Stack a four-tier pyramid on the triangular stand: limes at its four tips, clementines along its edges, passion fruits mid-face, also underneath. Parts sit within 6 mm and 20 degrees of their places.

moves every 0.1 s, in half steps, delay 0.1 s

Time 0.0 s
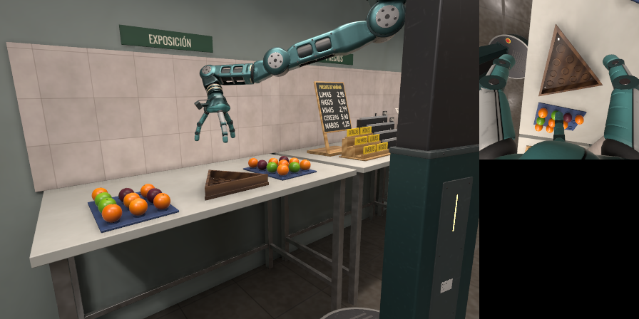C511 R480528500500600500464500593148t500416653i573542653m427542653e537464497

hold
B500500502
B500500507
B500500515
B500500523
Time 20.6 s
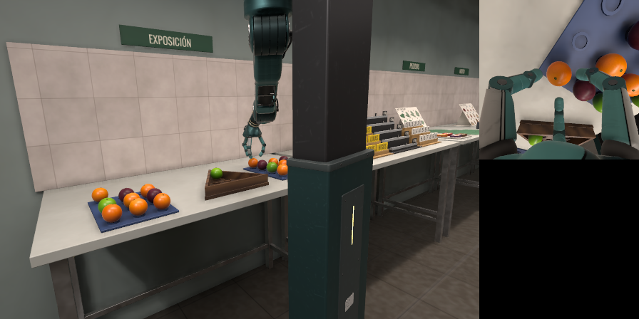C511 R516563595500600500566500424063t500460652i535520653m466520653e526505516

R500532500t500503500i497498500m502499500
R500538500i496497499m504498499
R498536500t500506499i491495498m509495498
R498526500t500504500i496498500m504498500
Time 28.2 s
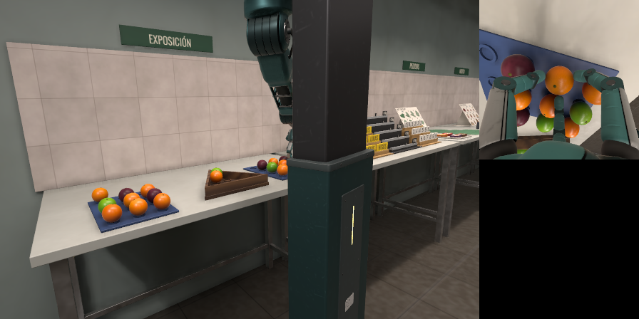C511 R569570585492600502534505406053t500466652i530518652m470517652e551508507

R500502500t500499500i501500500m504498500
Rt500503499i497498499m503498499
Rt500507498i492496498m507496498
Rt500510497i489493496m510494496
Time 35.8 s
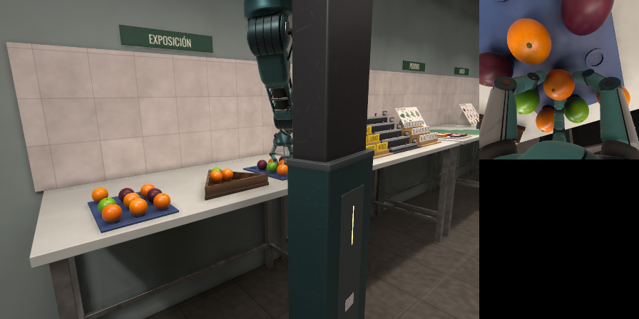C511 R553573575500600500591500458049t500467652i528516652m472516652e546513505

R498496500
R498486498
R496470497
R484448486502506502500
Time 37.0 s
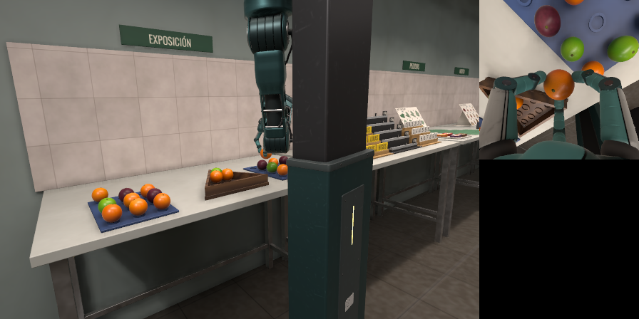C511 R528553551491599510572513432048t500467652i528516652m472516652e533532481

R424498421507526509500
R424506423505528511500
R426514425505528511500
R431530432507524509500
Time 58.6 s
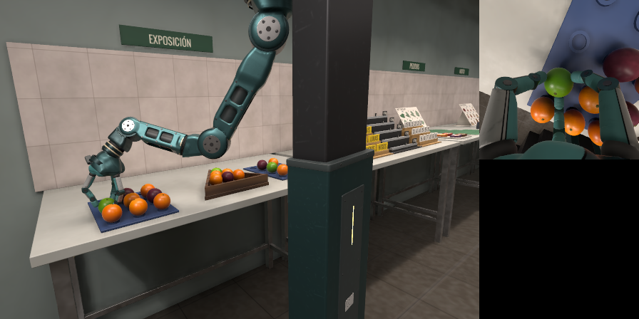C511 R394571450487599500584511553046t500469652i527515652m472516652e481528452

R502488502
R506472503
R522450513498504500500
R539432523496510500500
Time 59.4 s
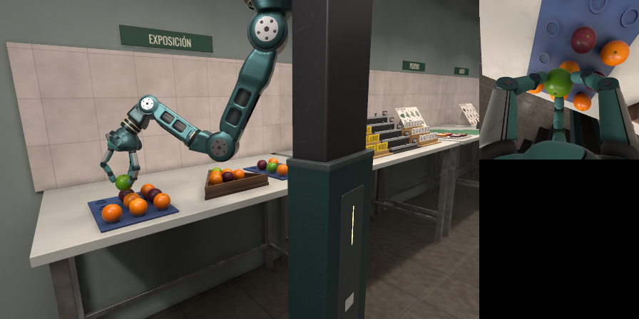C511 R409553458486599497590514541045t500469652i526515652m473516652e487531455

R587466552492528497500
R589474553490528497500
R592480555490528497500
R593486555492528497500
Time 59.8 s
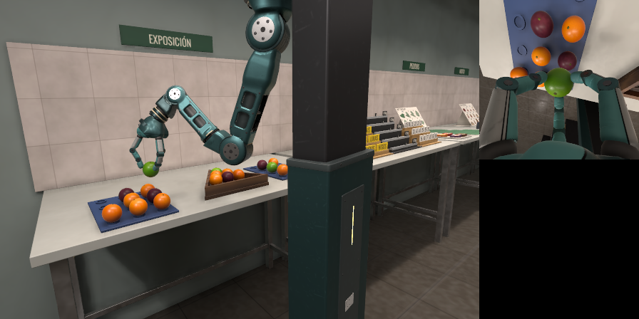C511 R428546469486599493597515520045t500469652i526515652m473516652e498534458

R593492555492528497500
R593498555490528497500
R593504555490528497500
R593512555492528497500
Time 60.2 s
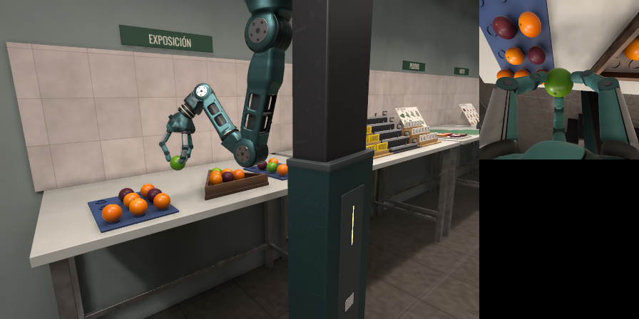C511 R448544481485598488599515498045t500469652i526515652m473516652e509537459

R591524553491528495500
R587536550492526497500
R578552547492524497500
R567566540494520497500
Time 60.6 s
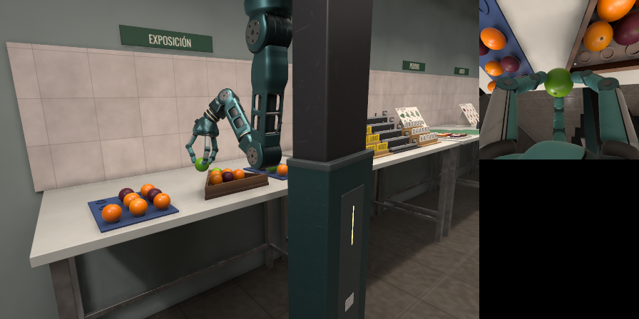C511 R467550492484597485597513477045t500469652i526515652m473516652e519538455

R546570527498512498500
R524566515500506498500
R511550505
R504532501
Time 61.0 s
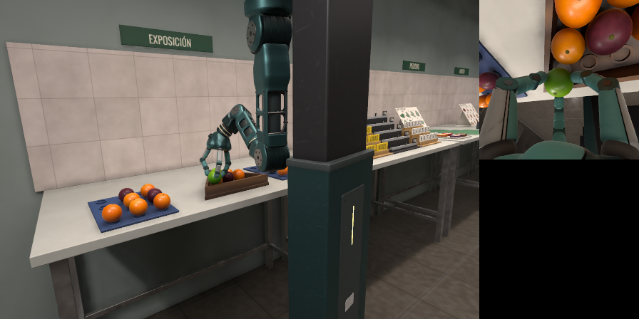C511 R476565497483597483594511469045t500469652i526515652m473516652e524539447

R502522502
R500516502t500506498i493496498m507495498
Rt500502499i498499499m502498499
Rt500499500i501500500m499500500
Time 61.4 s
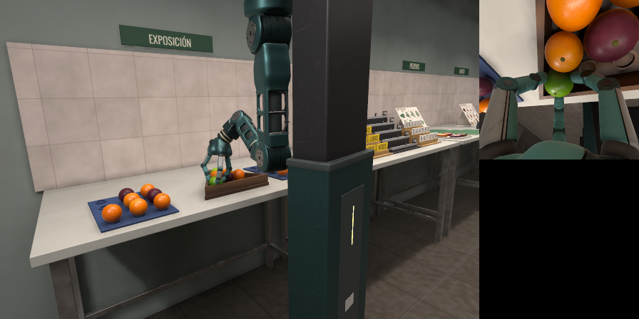C511 R476569498484597484595511469045t500469652i526515652m473516652e525539445

Rt500499500i501501500m499501500
Rt500498500i501501500m498501500
hold
hold
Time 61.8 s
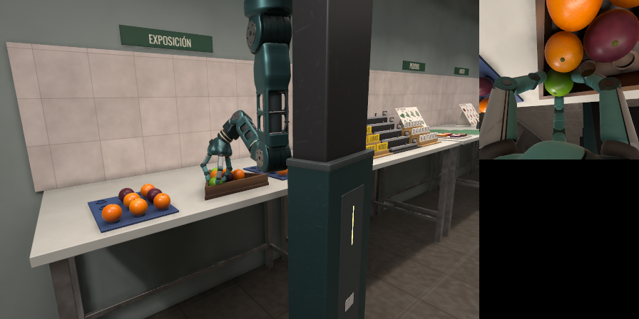C511 R476569498484597484595511469049t500467652i528516652m471517652e525539445

hold
R500490500
R500476498t500496501i502501500m497502501
R493456493502496502500i504502500m497502500
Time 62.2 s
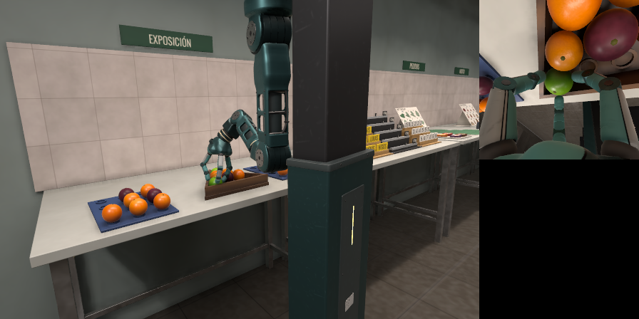C511 R476567498484597484594511469050t500466652i528516652m470517652e525539445

R484446484503492506500t500497500
R468454466505484507500t500498500i503502500m499501500
R451468446509478509500
R441486433510476513500
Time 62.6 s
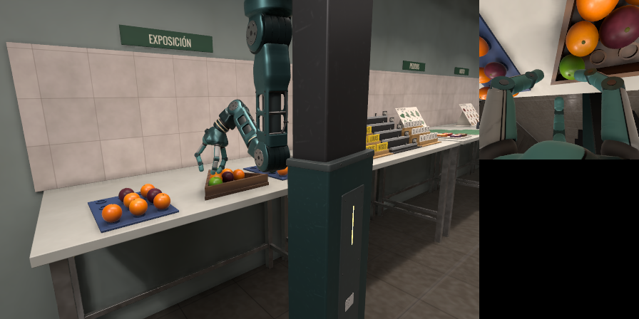C511 R471557492481597486596516478058t500462652i532519652m468519652e524539447

R437498427510476513500
R433508428510474515500
R433514430510474515500
R435516429510474515500
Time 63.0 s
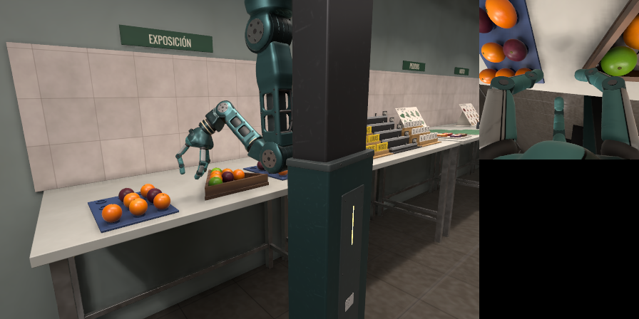C511 R457557477474596490597526498059t500462652i533519652m467519652e529539442

R435516429512474515500
R439514433510478513500
R446512442505484509500
R459508459503490506500
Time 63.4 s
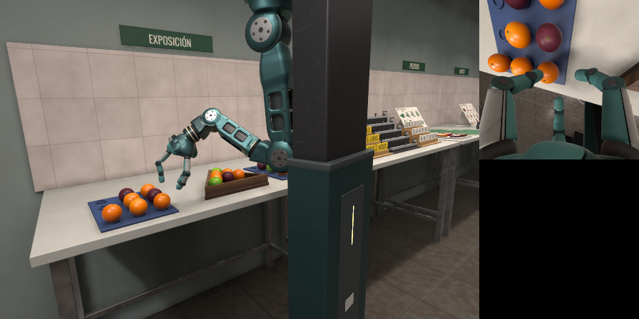C511 R443560462467594492593534517059t500462652i533519652m467519652e533538443

R475506475
R489504489
hold
hold
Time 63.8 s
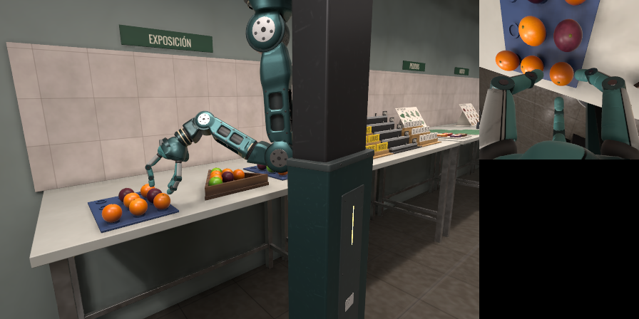C511 R438561457466594492592535520059t500462652i533519652m467519652e531538445

R498516500
R494532499t500503500i498499500m502499500
R494538499i497498500m503498500
R494536499t500506498i492496498m507496498
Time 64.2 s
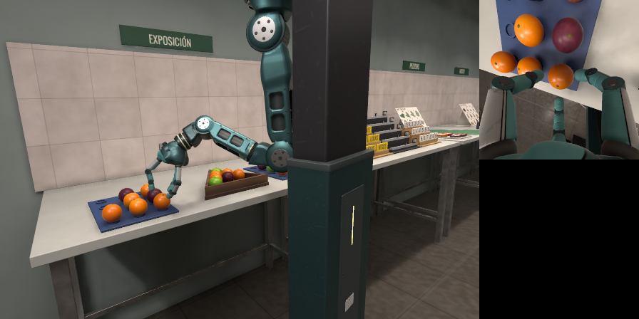C511 R437566457466594491591535520057t500464652i532519652m468518652e532538445

R496526499t500504500i497498500m503498500
R498516500t500504501i497498501m503498501
Rt500503501i498499501m498501501
R500504500t500498500i497498500
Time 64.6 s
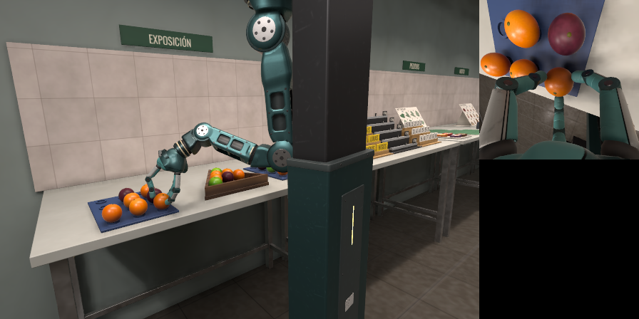C511 R436571457466594491591535520048t500468653i528516652m472516652e533538444

Rt500503499m504498499
Rt500507498i494496498m508495498
Rt500511497i490494496m512493496
hold
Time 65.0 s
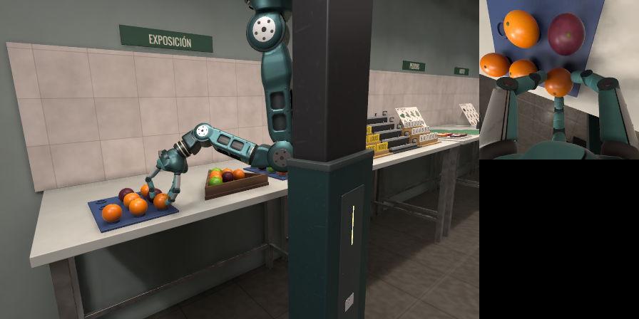C511 R436571457466594492591535520046t500469652i526515652m472516652e533538444

R500498500
R502488504
R509474511500502500500
R530464531496506497500
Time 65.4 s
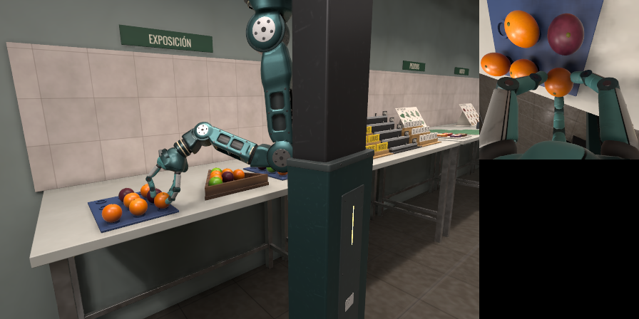C511 R437569457466594492592535520045t500469652i526515652m473516652e533538444

R553462550493514493500
R564466563489522489500
R569472566486528486500
R569476568486530486500
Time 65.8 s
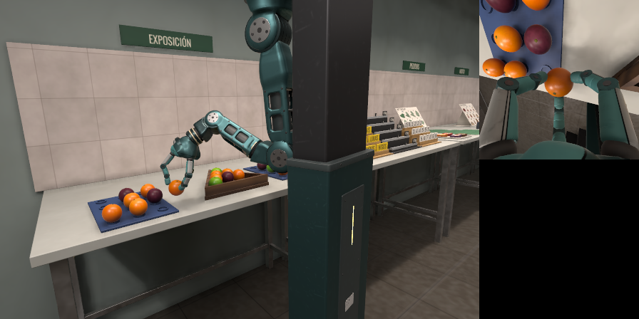C511 R449562468470595489595530506045t500469652i526515652m473516652e533538442

R567476566486532486500
R564476563487534490500
R562476559487536492500
R559476555489536495500
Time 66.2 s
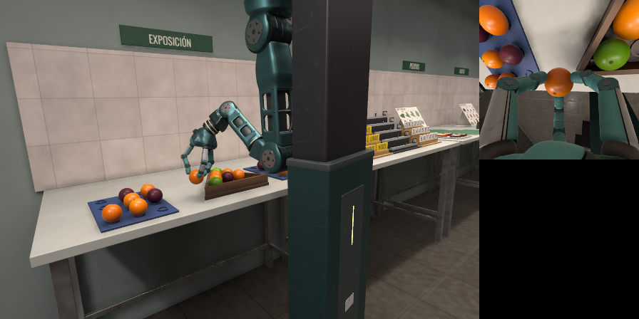C511 R463557482475596485595522480045t500469652i526515652m473516652e529538441

R557476555492538497500
R557478551494538497500
R555480550494538499500
R555486550496538500500
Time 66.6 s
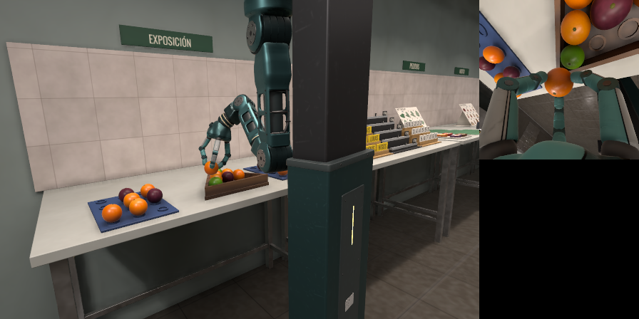C511 R475552493472595486586518453045t500469652i526515652m473516652e526539443

R552494546496536500500i491494497m509493497
R545516539496536500500i492493497m509493497
R536542532498534500500i492493497m509493497
R522562517500524500500i492493497m510493497
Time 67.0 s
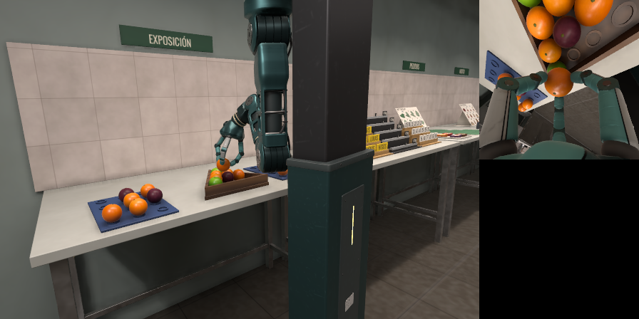C511 R486553503468594491570517430045t500469652i526515652m473516652e524539442

R511568507502514500500i492493497m510493497
R504556501i492493497m509493497
R502536502i492493497m509493496
R500522502i492493497m509493496
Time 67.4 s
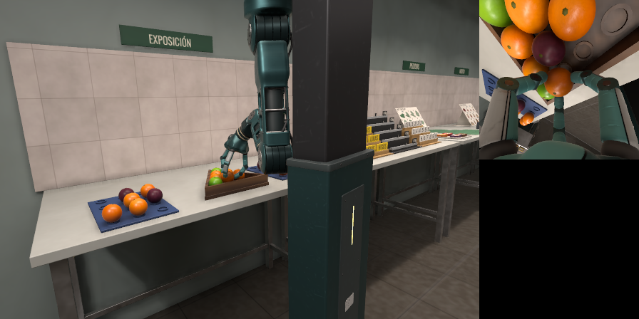C511 R488566505467594494563518424045t500469652i526515652m473516652e525538433

R500516500t500507498i494495498m507495498
R500510500t500502499i498498499m502498499
Rt500499500i501500500m499500500
Rt500499500i501501500m499501500
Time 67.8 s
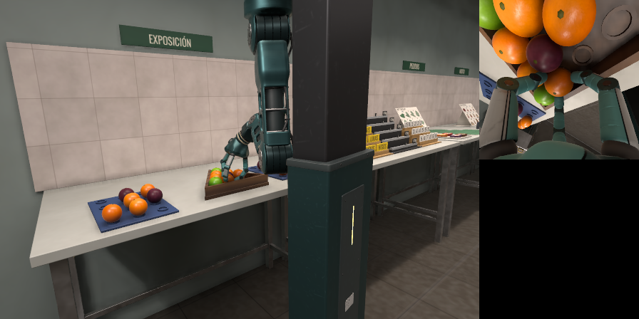C511 R488569505467594494563518424046t500469652i526515652m472516652e525537432

Rt500499500i501501500
Rt500499500
hold
Rt500499500
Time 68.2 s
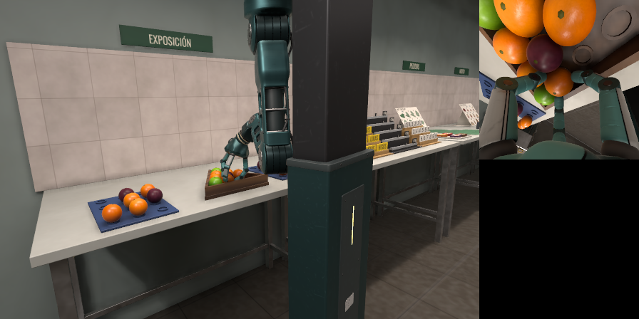C511 R488569505467594495563518425048t500468652i527516652m471517653e525537432

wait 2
Ri501501500
R502494500t500499500
R508480503
R524468517500500498500t500495500i505503500m496502500
R549462536501500494500
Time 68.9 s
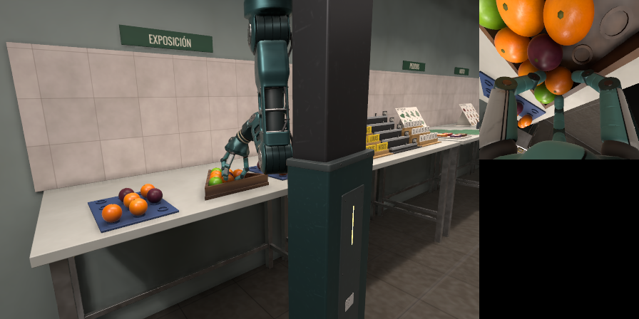C511 R489567505467594495563518425050t500467652i528516652m471517653e525538433

R569464552505500491500
R582476560504498487500
R588490562506498483500
R589496564506498483500
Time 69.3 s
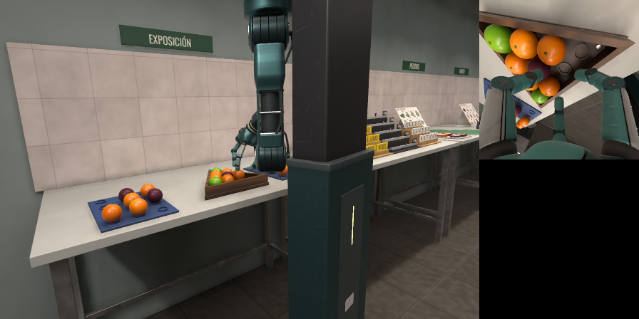C511 R503560515473596497564516425059t500462652i533519652m467519653e523539446

R589500564506498483500
R589504564508498483500
R589506564508498483500
R589506564508498483500
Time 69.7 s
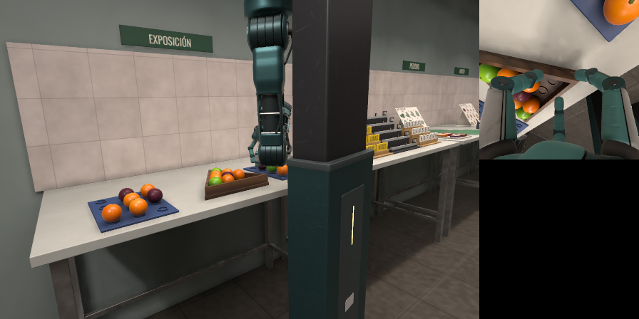C511 R523560529485599502567512427059t500462652i533519652m467519653e527538461

R587504564506498485500
R582502560506498487500
R566504548505500489500
R544506531503500494500
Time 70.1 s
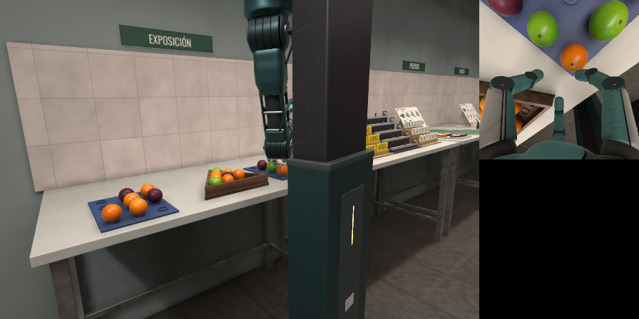C511 R542561543495600506570508429059t500462652i533519652m467519653e534534473

R524506515
R509502505
hold
hold
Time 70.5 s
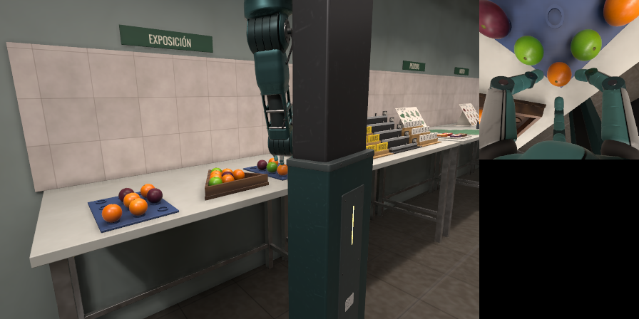C511 R549562548498600507570507429059t500462652i533519652m467519653e537533476

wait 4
R500500498
hold
hold
hold
R500514500
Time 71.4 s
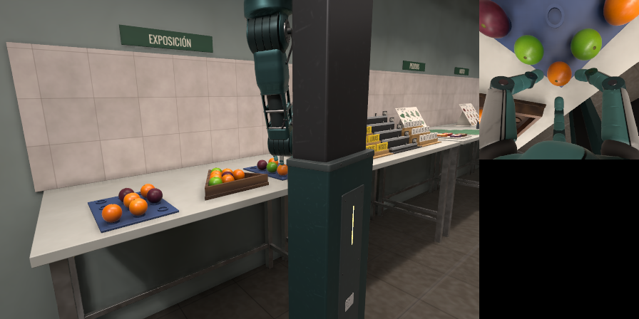C511 R548562548498600508570507429059t500462652i533519652m467519653e537533476

R500528502t500502500i498499500m502499500
R498534502i497498500m504498499
R498532502t500506499i493496499m508495498
R500524500t500504500i497498500m504498500
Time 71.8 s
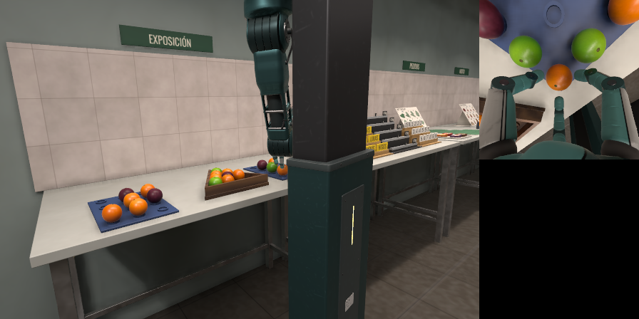C511 R548567548498600507570507429056t500464652i531518652m469518652e536533475

R500514498t500504501i497498501m503498501
R500506500t500503501i497498501m498501501
Rt500501500i499499500m501499500
Rt500504498i495497498m506497498
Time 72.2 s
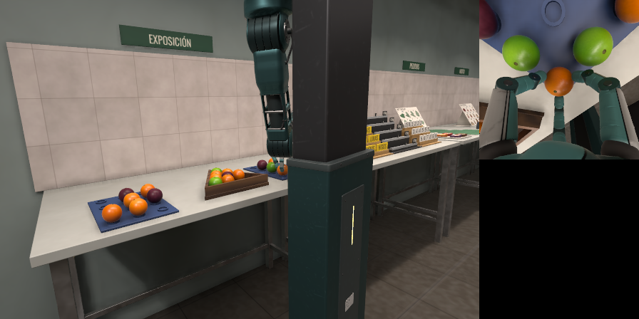C511 R548570548498600508570507429048t500468653i528516653m472516653e536534474

Rt500507497i491495496m511494496
Rt500508497i490494496m512493496
Rm511494496
R498498500
R496488497
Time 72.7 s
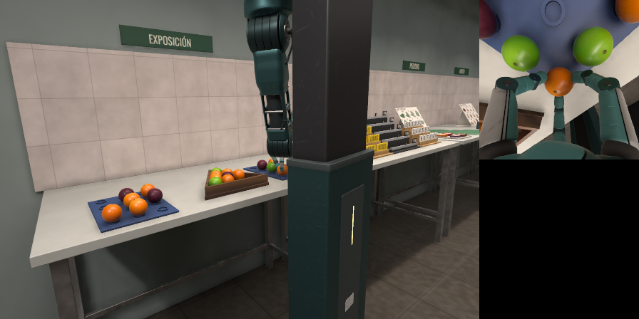C511 R548571548498600508570507429045t500469652i527515652m474515652e536534474

R487476490
R467462476500500502500
R445454461499502506500
R429452448497504510500
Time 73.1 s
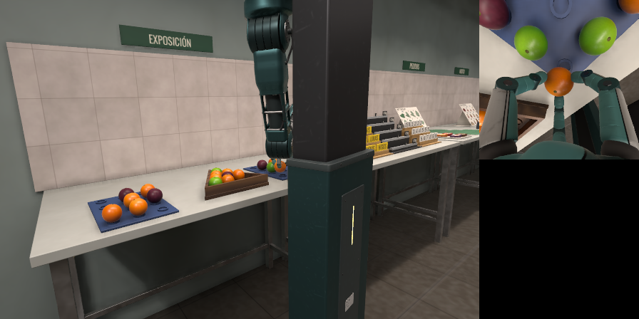C511 R543564544497600508569508429045t500469652i527515652m474515652e534535472

R424454443498504512500
R422460441498502512500
R420464441498502512500
R418466442496504513500
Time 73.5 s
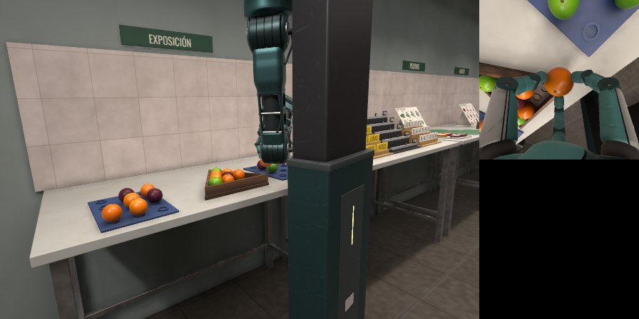C511 R526555532489599506567513427045t500469652i527515652m474515652e529537464

R418472440496504513500
R418484440498502514500
R422498441498502514500
R438524453497502510500
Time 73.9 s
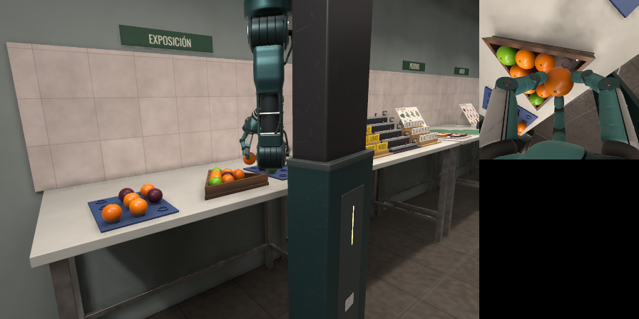C511 R508550518479598505564517425045t500469652i527515652m474515652e524539454

R456550467497502508500
R473564481499502506500
R489564491500502504500
R498550496
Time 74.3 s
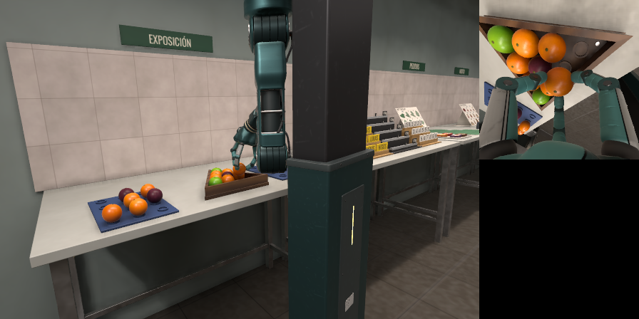C511 R499561512474597504562519424045t500469652i527515652m474515652e523538439

R500534498500500502500
R500522500
R500514502t500505499i493496498m507496498
R500508502t500502499i497499499m503498499
